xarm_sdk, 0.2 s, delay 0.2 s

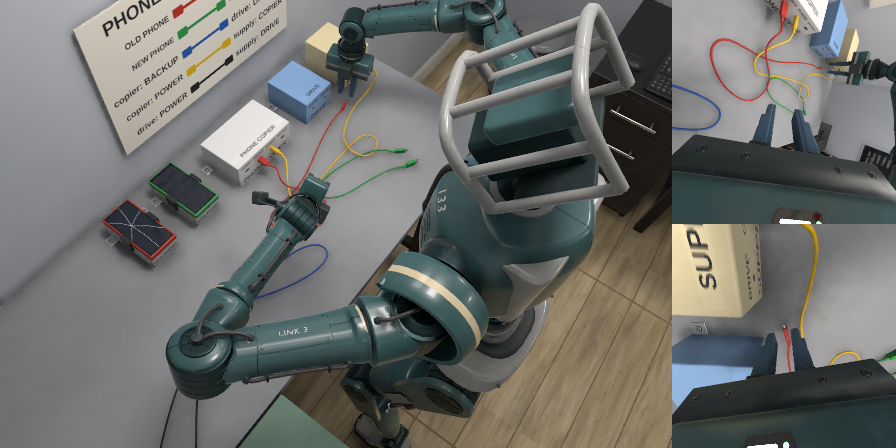R 566 -331 53, 1 1 -100, -96 -28 -1, 21. L 387 44 160, 33 -66 -67, 1 -71 70, 24. Base. Camera -4 568 1122, 27 -44 -85, -80 -60 5
right.set_servo_cartesian([566.1, -331.3, 53.1, -179.3, 0.1, -74.0])
right.set_gripper_position(159)
left.set_servo_cartesian([386.6, 44.5, 160.3, 133.7, -13.4, 14.2])
left.set_gripper_position(185)
base.move(0.0, 0.0, 0.0)

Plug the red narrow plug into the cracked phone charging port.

right.set_servo_cartesian([564.7, -330.4, 18.5, -179.3, 0.1, -73.5])
left.set_servo_cartesian([387.0, 44.3, 160.2, 133.8, -13.4, 14.2])
